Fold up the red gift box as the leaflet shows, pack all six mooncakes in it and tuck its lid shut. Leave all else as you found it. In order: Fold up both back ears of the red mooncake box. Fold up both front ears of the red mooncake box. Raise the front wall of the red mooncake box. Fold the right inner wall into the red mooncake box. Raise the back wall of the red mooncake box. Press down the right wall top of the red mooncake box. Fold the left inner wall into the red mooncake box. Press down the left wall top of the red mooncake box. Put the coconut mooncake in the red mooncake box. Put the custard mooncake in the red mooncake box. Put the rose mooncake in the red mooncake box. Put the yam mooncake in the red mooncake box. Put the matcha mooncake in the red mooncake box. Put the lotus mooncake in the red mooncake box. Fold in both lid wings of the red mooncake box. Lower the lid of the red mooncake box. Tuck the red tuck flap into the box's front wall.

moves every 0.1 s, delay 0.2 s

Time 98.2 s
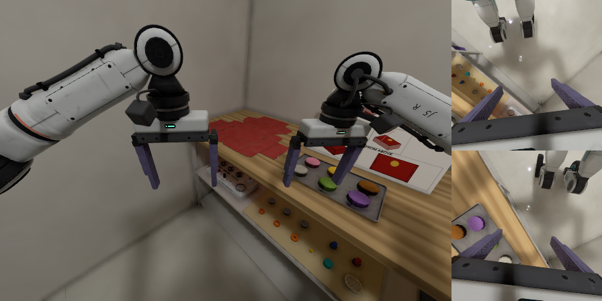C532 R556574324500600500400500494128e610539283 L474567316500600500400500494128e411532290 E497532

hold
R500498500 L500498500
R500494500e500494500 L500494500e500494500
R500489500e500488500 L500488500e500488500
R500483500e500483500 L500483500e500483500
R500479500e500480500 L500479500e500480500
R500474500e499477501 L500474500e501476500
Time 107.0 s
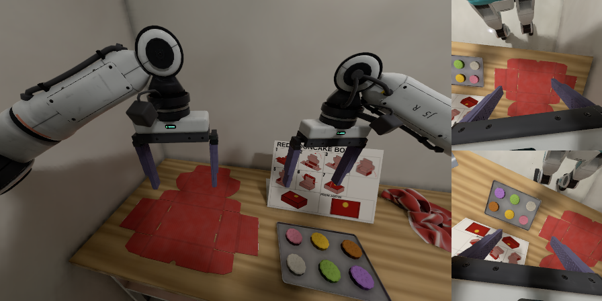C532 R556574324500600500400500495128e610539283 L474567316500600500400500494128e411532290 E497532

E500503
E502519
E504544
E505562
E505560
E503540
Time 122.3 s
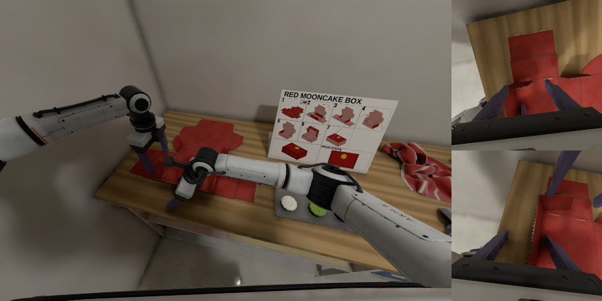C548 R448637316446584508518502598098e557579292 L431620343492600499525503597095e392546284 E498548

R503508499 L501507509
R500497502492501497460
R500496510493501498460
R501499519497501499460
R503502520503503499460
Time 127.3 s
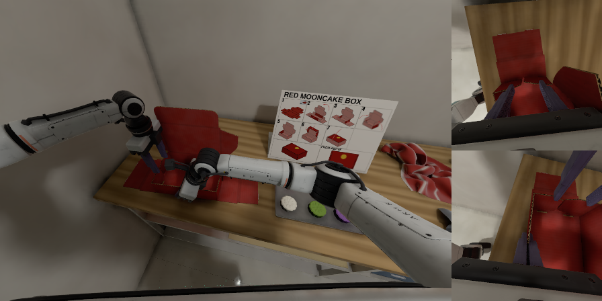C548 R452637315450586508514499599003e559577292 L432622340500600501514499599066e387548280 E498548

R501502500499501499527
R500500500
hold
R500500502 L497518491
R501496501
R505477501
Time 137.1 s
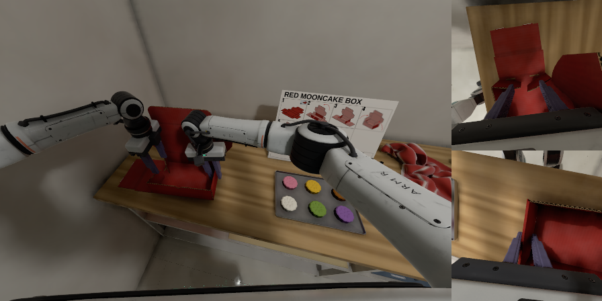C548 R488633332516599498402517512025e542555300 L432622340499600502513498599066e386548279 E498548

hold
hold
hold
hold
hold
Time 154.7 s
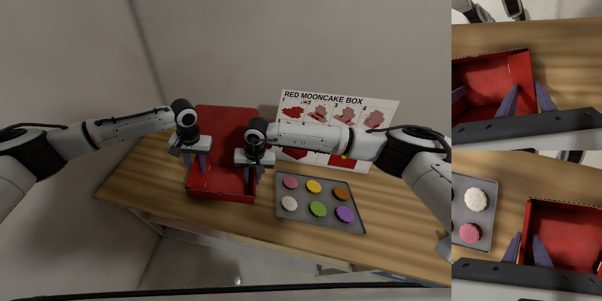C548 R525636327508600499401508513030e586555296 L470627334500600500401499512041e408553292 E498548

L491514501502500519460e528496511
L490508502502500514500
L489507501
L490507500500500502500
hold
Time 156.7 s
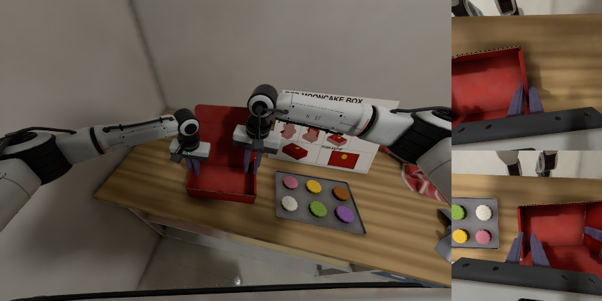C548 R519613326498600495408500540021e588547297 L466633335494600501401494512011e410554292 E498548

R470497493495544515484
R470497493495543515500
R469497494495543515500
R470497494495544515500
R470497493495544515500
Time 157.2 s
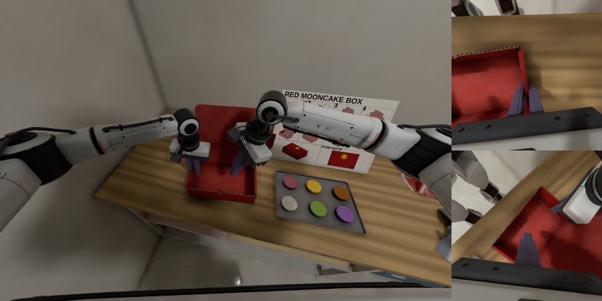C548 R502611322468595500468489594000e593554293 L466633336494600501401494512010e409554292 E498548

R470497493495544515500
R468497494495543515500
R465501499495538513500
R462505504496534512500
R459509508497530510500
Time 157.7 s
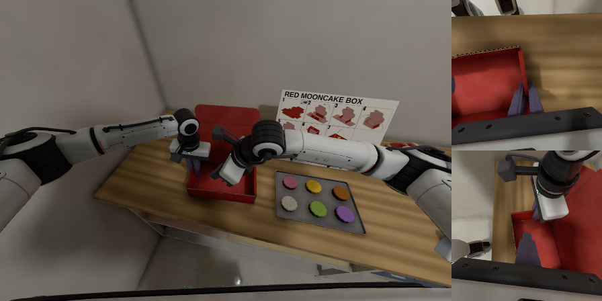C548 R486610318454585526549500587000e591564291 L466633336494600501401494512010e409554292 E498548

R460511510497526509500
R472513508498517506500
R485513504500508503500
R495509502500503501500
R499503501500501500500
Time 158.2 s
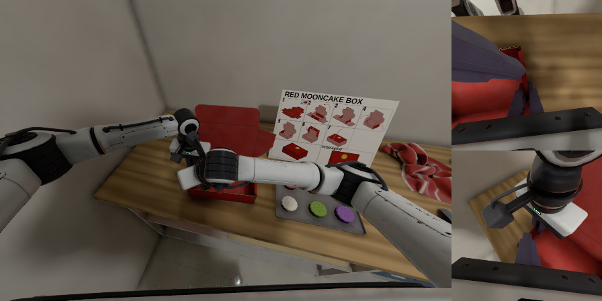C548 R466614321457579544584517552000e568577291 L466633336495600501401494512010e410554292 E498548

hold
hold
R501506500 L499504499500500504506
R501510499
R501511498
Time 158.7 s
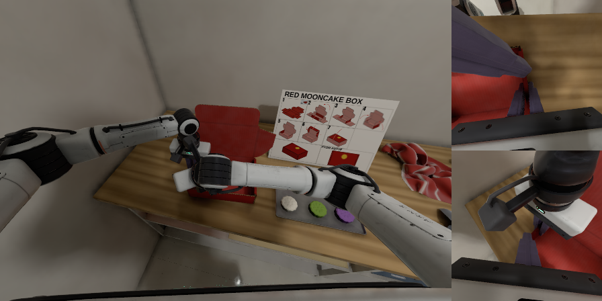C548 R464616321458579545585517550000e566578291 L466633336495600501401494512010e409554292 E498548

R501513497
R501517496 L499504499500500502506
R502520495
R502521495 L500504499500500501506
hold
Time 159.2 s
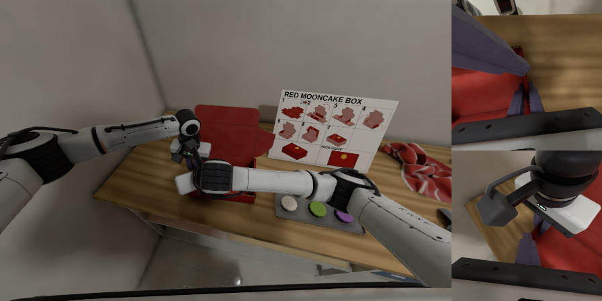C548 R464618321457577547585517550000e567580289 L466634336492600501401492512012e410554292 E498548

L500502499499500502506
hold
hold
hold
hold
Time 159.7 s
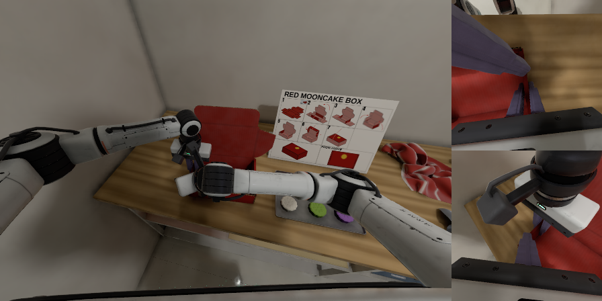C548 R464618321456576548585517550000e568581289 L466634336492600502401492512013e410555292 E498548

hold
hold
L499501501500500500500
hold
hold
hold
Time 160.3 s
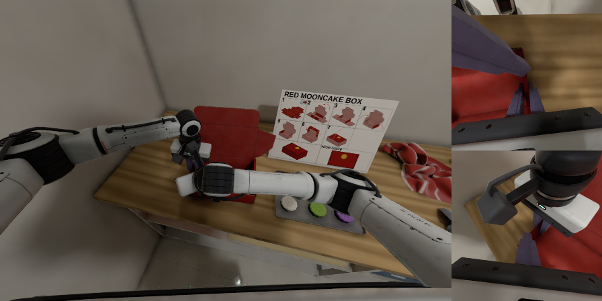C548 R464618321456576548585517550000e568581289 L466634336492600502401492512012e410555292 E498548

R506501497496499497500 L499501501500500501518
R515486498497496496500
R531476499503484494500
R548477495507471490500
R556483492509465487500
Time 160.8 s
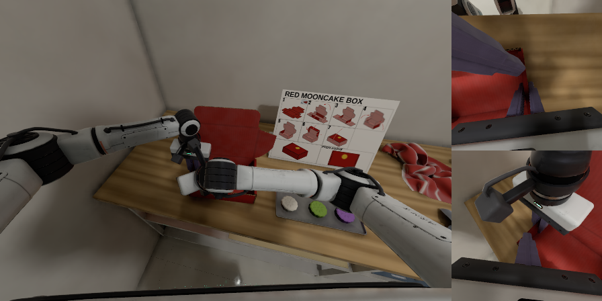C548 R468616320457578545584516551000e570578290 L466634335493600501401493512015e410554292 E498548

R556487491511464486500
R552492491515463483500 L500500500
R548497492518462481500
R545501492518462480500
R543503493518462480540
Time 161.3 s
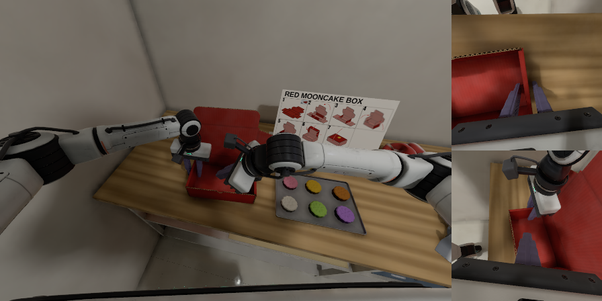C548 R493607317452581534546490588000e601561286 L466634335492600501401492512030e410554292 E498548

R541505493517461480540
R539506493517461480540 L500497500
R538508493516461480540e521482479 L501480499500500501500
R537509492515460480540e520483478 L502460499
R536509493514460481540 L501449499500500499500
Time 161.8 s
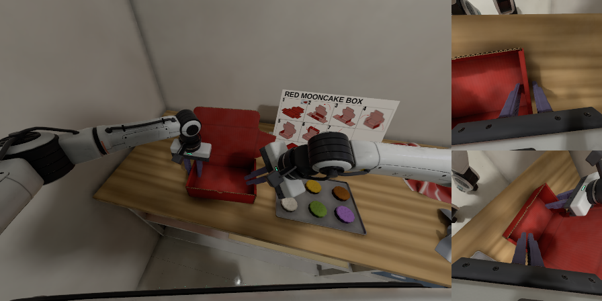C548 R518609313461587531461454580016e618549274 L466634335492600501401492512030e410554292 E498548

R534510493513459481523 L495447500501501496470
R533511493513459481500 L479449502501501491500
R532512493512460482500 L464454504500501485500
R530512494510462483500 L457464506497500481500
R527510495509465485500 L458473508494500480500
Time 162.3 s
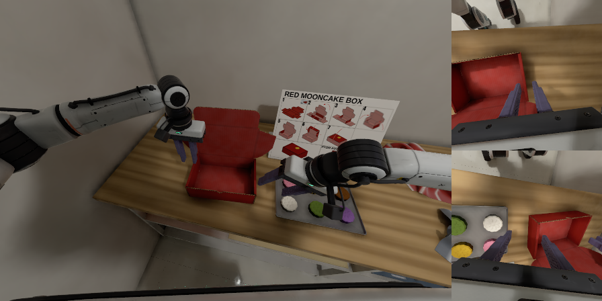C549 R538614309470591529408465514080e627543261 L462608336498600503401498513023e402544290 E498548

R524509496508470487500 L463481508494500483500e475497479
R520508496506475489500 L469485506496500487500
R514506496504482492500 L479489504498500492500
R509504498502488494500 L488495502499500496500
R507503499502491495500
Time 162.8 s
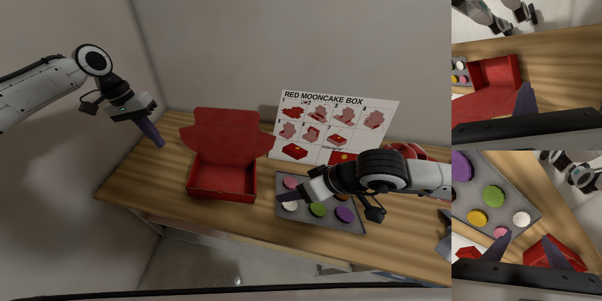C548 R552619306476593527412492453080e632541251 L442593339530595497406531512000e384542277 E498548

R506502499502492497500 L499500501
R504502499 L500500500
R501501500500499499500
hold
hold
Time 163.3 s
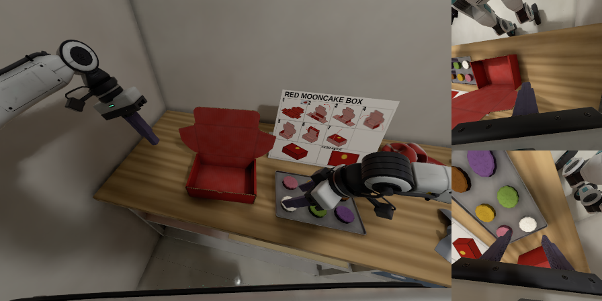C548 R555621305478594527421500438080e633541249 L438592340534594496407534512000e383542276 E498548

R501515499
R501530498
R500531499
R500523500
R500515500
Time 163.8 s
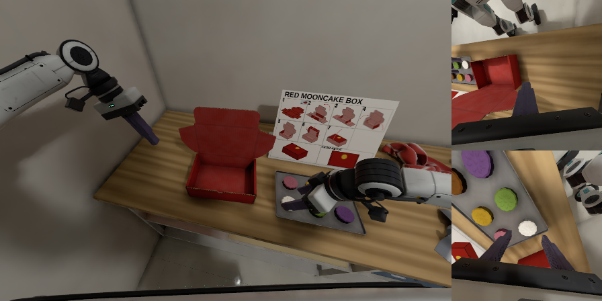C548 R556627305479594527421500438080e632543250 L438592340534594496407534512000e383542276 E498548

R500509500
hold
hold
R500500500500500500471
hold
